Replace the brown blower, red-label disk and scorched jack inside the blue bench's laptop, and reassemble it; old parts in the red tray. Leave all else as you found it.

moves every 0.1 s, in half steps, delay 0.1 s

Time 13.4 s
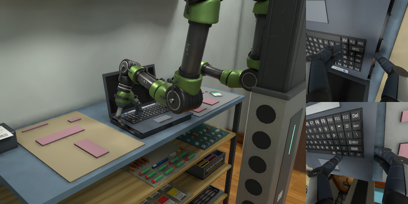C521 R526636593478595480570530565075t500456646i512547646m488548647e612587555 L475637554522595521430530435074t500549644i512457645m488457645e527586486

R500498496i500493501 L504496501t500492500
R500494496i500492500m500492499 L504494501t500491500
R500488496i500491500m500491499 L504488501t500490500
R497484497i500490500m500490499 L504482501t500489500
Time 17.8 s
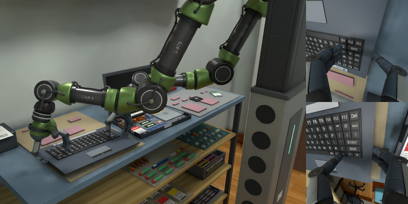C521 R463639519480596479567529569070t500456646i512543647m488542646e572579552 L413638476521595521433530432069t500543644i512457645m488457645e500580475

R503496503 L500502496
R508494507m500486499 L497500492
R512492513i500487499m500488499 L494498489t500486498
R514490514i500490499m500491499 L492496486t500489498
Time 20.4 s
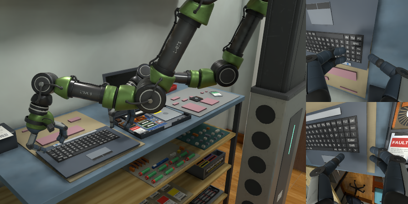C521 R466630522476595480566531568061t500460646i512539647m488538647e578581553 L412631475521596521429530437048t500533633i512468633m488468633e499579474

R554482538521512523500t500505500i500495500m500495500 L590474617500566515500t500491499i500511499m500511499
R566486545523512524500t500505500i500495500m500495500 L599482627503564514500t500488500i500512500m500512500
R575490549524512522500t500505500i500495500m500495500 L601490632502558511500t500493497i500505498m500505498
R577496550522512521500t500505500i500495500m500495500 L601498632502554511500t500498500i500502500m500502500
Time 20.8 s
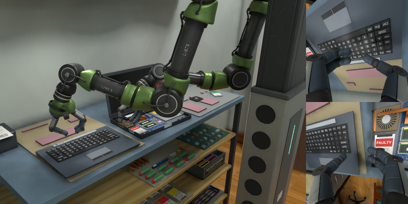C521 R475627530463593495567531568049t500467646i512532647m488532647e591585554 L427626495519597512407522471021t500520630i512482631m488482631e514584478

R577500550520510521500t500505500i500495500m500495500 L601502632502552511500t500496498i500503499m500503499
R575504551520510521500t500505500i500494500m500494500 L602506630503552510500t500486492i500511495m500511495
R574508553520510521500t500505500i500494500m500495500 L604508631503550510500t500498499i500502499m500502499
R574510553522512521500t500505500i500494500m500495500 L602512630503550510500t500491495i500508497m500508497
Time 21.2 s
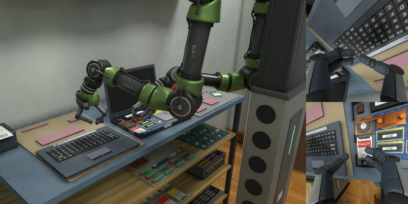C521 R486627537453588507567531567038t500472646i512527647m488527647e609587556 L442626514516598508401517497010t500513626i512486629m488486629e528587478

R573514554522512521500t500505500i500494500m500494500 L601516632503550510500t500506505i500497503m500497503
R566516556524512522500t500505500i500494500m500494500 L599518631502552511500
R556520554522512521500t500505500i500494500m500494500 L601524632504556512500t500506505
R542520551522512521500t500505500i500494500m500494500 L598530628504560512500
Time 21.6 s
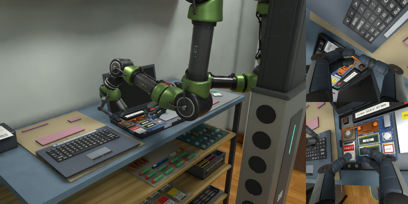C521 R498629546444580521568531566025t500478646i512520647m488520647e626586558 L459629536512599504404511526009t500513628i512487629m488487629e535587476

R527518541519510518500t500505500i500494500m500494500 L591536619504564512500
R515514532516508515500t500505500i500494500m500494500 L578538603502562511500
R506510522511506511500t500505500i500495500m500494500 L556534576503554510500
R501508513508504507500t500501499i500498499m500498499 L537526549503540508500
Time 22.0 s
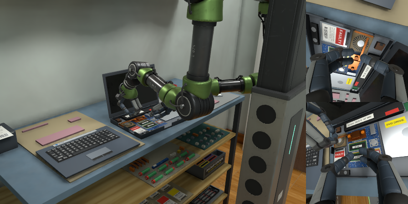C521 R503632554437571533569530566012t500484646i512513647m488513647e634584560 L474634556505600501419503558013t500515630i512486630m488486630e535587475

R500506506t500510496i500492497m500492497 L517518524502524505500
R500506500t500503500i500499500m500499500 L507512509
R501504498t500508497i500493498m500493498 L501508503
R501504498t500515492i500487494m500487494
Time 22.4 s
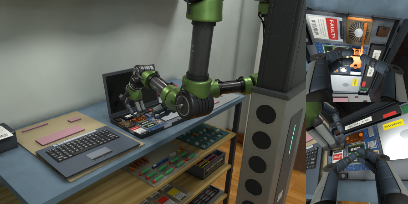C521 R503633556436568536569531566000t500492644i512507645m488507645e635584560 L479638562502600501431500572013t500515630i512486630m488486630e535587476

Rt500497502i500502501m500502501
L501500498
hold
R503500499i500503501m500503501
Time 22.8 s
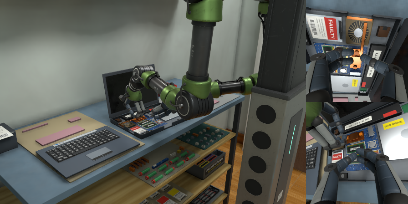C521 R503634556436568536569530566000t500491645i512507646m488507646e634584560 L478639563502600501431500572013t500515630i512486630m488486630e535587476

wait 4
L501500498
hold
hold
R501508498 L500510496
R502518501499498502500 L500522496502502501500
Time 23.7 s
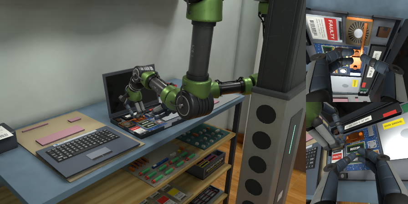C521 R503634556436568536569530566003t500489646i512509647m488509647e635584560 L478639562502600501431500572013t500515630i512486630m488486630e535587476

R502526501 L500526496
R502526501 L501522498
R503526499 L503516499
R501522498 L503512499
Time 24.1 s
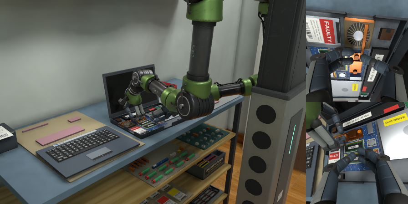C521 R503638557435567536568531566003t500489646i512509647m488509647e634584560 L478643562501600502431499573013t500515630i512486630m488486630e536587475

R501520498
R503520499 L503506497
R503520499
R501520496m500503502 L501506498t500501501
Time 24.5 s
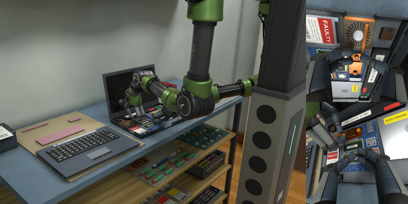C521 R503640557434566536568531566002t500489646i512509647m488507645e633584559 L478644562501600503432499573012t500515629i512486630m488486630e536587475

Rm500505503 L501506498499500497500
Lt500496501i500505501m500505501
Rm500507504 Li500505500m500505500
Lt500496501i500505500m500505500
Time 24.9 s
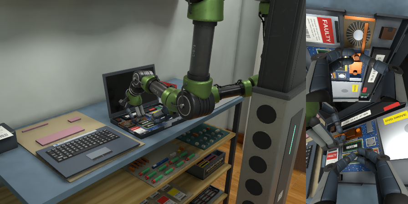C521 R503640557434566536568531566002t500489646i512509647m488506644e633584559 L478644562501600502432499573010t500514629i512487631m488487631e535587475

Rm500508505 L500506496t500496501i500505500m500501500
R501518496 Lt500498501i500505500
Rm500509505 Lt500501500i500500499m500501499
Rm500510505 Lt500498498i500501498m500504498
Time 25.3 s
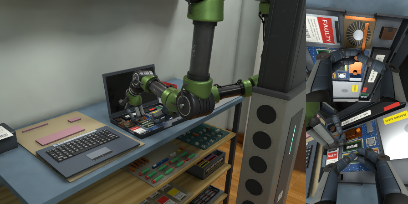C521 R503640557434566536568531566002t500489646i512509647m488506645e633584559 L478644562502600502432499573001t500509629i512493631m488489631e535587476

Rm500511505
hold
Rm500512506 L500502496t500497499i500501500m500504498
Rm500513506 L500500496t500496499m500505498
Rm500514506 Li500501500
L499498497t500495498i500502500
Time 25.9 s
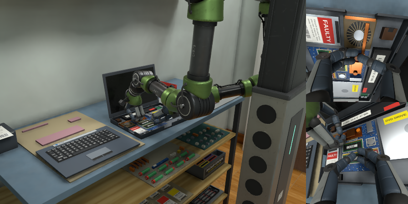C521 R503640557434566536568531566002t500489646i512509647m488506645e633584559 L478644562502600502431500573000t500509628i512494629m488490631e535587475

Rm500515506 Lt500495497i500502499m500506497
Rm500516506 L499498497t500494497i500502499
Lt500493496i500502499m500507496
Rm500517507 Li500502499m500508496
Lt500492495i500502499
Rm500518507 Li500502499m500509495
Rm500519507 Lt500491494i500502499
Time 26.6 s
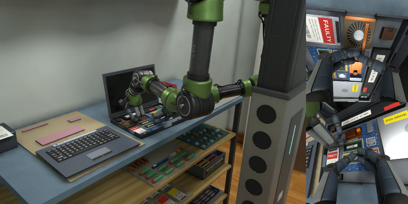C521 R503640557434566536568532566002t500489646i512509647m488507646e633584559 L478644562502600502431500573000t500509629i512497628m488490632e535587476

L499498497i500502499m500510495
Rm500520507 L499494497
R501522498 L499488497t500489493i500502499m500511494
Rm500521507 L499482497
L499476497
Rm500522507 L499476497t500488492i500503499m500511493
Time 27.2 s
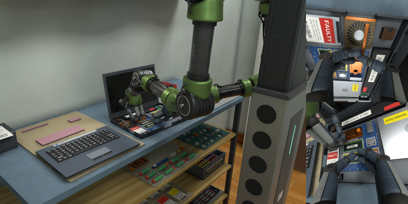C521 R503640557434566536568532566002t500489646i512509647m488507646e634584559 L478643562502600502431500573000t500509629i512499628m488490632e535587476

Rm500523507 Lm500513492
R501524498
hold
Rm500523507
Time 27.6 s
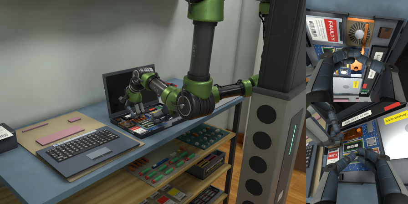C521 R503639556434566536568532566002t500489646i512509647m488508646e633584559 L479640562502600502431500573000t500507628i512499628m488488633e536587475

Rm500524507
Lt500491494i500503498m500515490
Rm500525507
L495502502
hold
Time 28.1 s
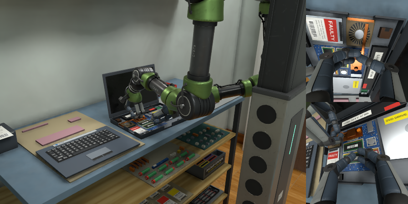C521 R503639556434566536568532566002t500489646i512509647m488508646e633584559 L479640562502600502432500573000t500507628i512499628m488488633e536587475

Rm500526507
hold
Rm500527507
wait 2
Rm500528507 L515494512500504500500t500492496i500502499m500514491
Rm500528506 L534488528500510500500t500495498i500501500m500512492
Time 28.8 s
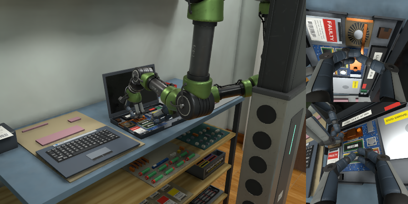C521 R503639556434566536568532566003t500489646i512509647m488508646e633584559 L478640562502600502432500573000t500507628i512499628m488489633e535587476

L562488550500518500500t500496499i500499501m500511493
L583494567500524500500t500497499i500498501m500510494
Rm500528507 L600498580500530500500m500509494
L605500584500530500500t500497498m500508495
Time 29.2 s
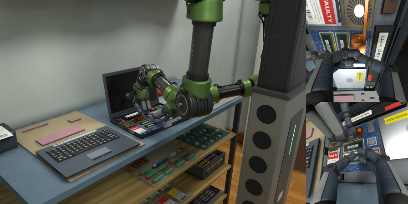C521 R503639556434566536568532566003t500489646i512509647m488509645e633584559 L487639569502600502438500578000t500508630i512498629m488490632e535587477

L602502581501530498500i500499500m500507495
L594504573501528498500m500506496
Rm500529508 L569518553501520498500i500499501m500506497
L543528534501512498500i500499501
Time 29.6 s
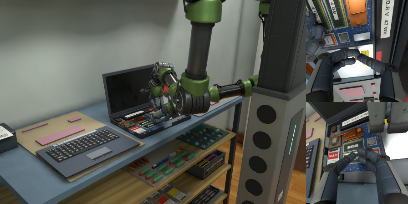C521 R503639556434566536568532566003t500489646i512509647m488509645e633584559 L506639583502600501454500589000t500509630i512497629m488490631e534587483

L518530515501506498500t500497498
L506520507i500499500m500505498
L499512502
Rm500530508 Lm500503498
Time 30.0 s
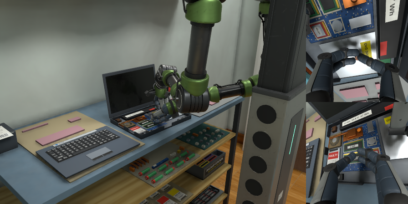C521 R503639556434566536568532566003t500489646i512509647m488509646e633584559 L510643586502600501457500591000t500509630i512496630m488491631e534586486

L498504499t500499499m500501499
Rm500530507 L498504499t500501500m500500499
Lt500503501i500498500m500498500
Lt500504501i500496500m500496500
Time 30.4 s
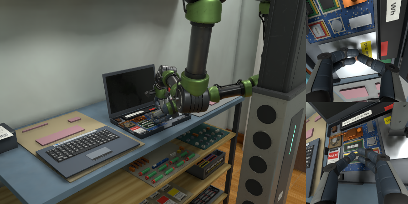C521 R503639556434566536568532566003t500489646i512509647m488509646e633584559 L510643586502600501458500591000t500509630i512496630m488490631e534586486

Rm500531507 Lt500506500i500495500m500495500
Lt500507500i500492501
hold
Lt500502500
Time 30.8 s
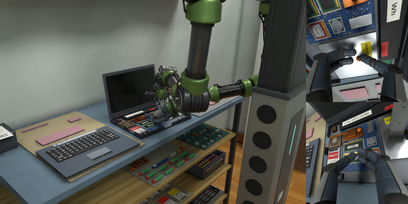C521 R503639556434566536568532566003t500489646i512509647m488509646e633584559 L510644586502600501458500591012t500516630i512489630m488485631e534586485

Lt500499499
Rm500532507 Li500499500
Lm500501500
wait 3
Rm500533507 L497498501
L497494501
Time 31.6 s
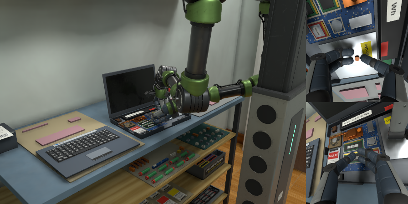C521 R503639556434566536568532566003t500489646i512509647m488509646e633584559 L510644586502600501458500591013t500516629i512486631m488486631e534586485

L497490501
L498484499
L494480498497498501500
L475476486489486506500
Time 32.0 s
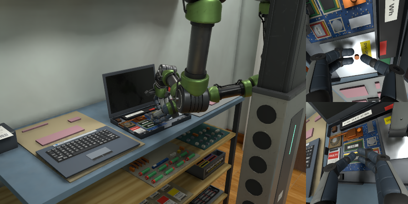C521 R503639556434566535568532566003t500489646i512509647m488509646e633584559 L510642586502600502458500591013t500516629i512486631m488486631e534586486

Rm500534507 L450472474480474512500
L419476449471462519500
L398484430466458521500
L400498431467460519500
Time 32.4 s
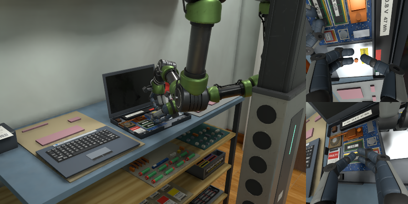C521 R503639556434566535568532566003t500489646i512509647m488509646e633584559 L503638582497600493447505585013t500516629i512486631m488486631e533586488

L417510444473468515500
L448514467483480511500
Rm500535506 L476514484
hold
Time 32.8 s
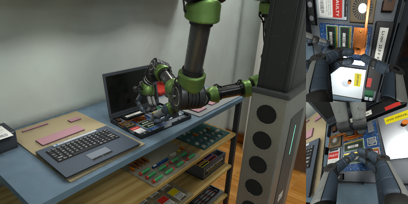C521 R503639556434566535568532566003t500489646i512509647m488509646e633584559 L489638572491597476431511571013t500516629i512486631m488486631e531585491

L496506499
L497504501
hold
hold
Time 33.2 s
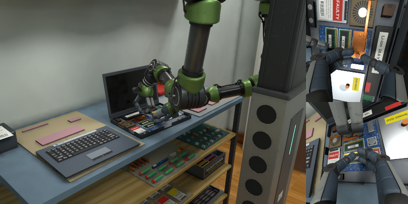C521 R503639556434566535568532566003t500489646i512509647m488510646e633584559 L488639571490596475430511570013t500516629i512486631m488486631e531585491

Rm500534507
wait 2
L500510500
Rm500533507 L501518498
L501522498
L498520499
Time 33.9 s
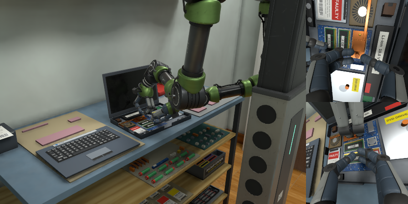C521 R503639556434566535568532566003t500489646i512509647m488510646e633584559 L488640571490596475430511570013t500516629i512486631m488486631e531585491

L497516501
L497512501
L498510499
Rm500532507 L498508499
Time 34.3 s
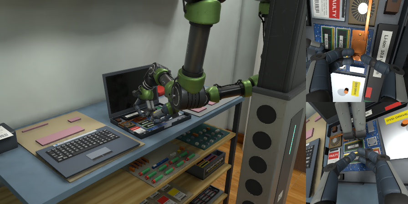C521 R503639556434566535568532566003t500489646i512509647m488510646e633584559 L488643571490596475430511570013t500516629i512486631m488486631e531585491

Lt500500501
hold
Lt500498502i500504500m500505500
Lt500497501i500505500
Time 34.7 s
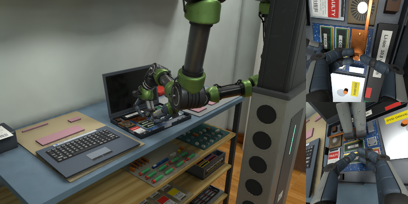C521 R503639556434566535568532566003t500489646i512509647m488509646e633584559 L488643572490596475430511570012t500515628i512486631m488486631e531585491

Lt500496501i500505500m500505500
Lt500496501i500505500m500501500
Rm500531507 Lt500496501i500505500
L498504499t500501500i500500499m500501499
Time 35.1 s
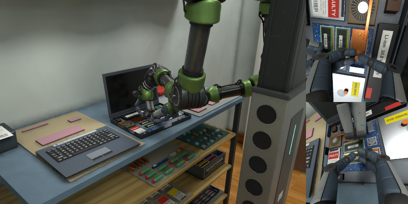C521 R503639556434566535568532566003t500489646i512509647m488510646e633584559 L488644571490596475430511570003t500510629i512491631m488490631e531585491

Lt500498498i500501499m500504498
Lm500505498
hold
L498502499498500499500
